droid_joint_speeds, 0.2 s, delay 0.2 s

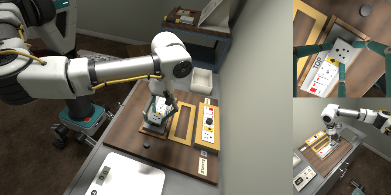R joints 91 39 -81 77 -96 94 33, 638 -185 82, 0 0 -100, -100 -6 0, 48, tips 0 -28 198, 27 15 199, -28 15 199. Torso joints 271. Camera 720 -573 560, -23 69 -69, 93 37 6

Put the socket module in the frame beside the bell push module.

[0.00, 0.00, 0.00, 0.00, 0.00, 0.00, 0.00, 0.72, 0.000, -0.011, 0.000, 0.031, 0.010, 0.005, -0.031, 0.005, 0.005, 0.000]
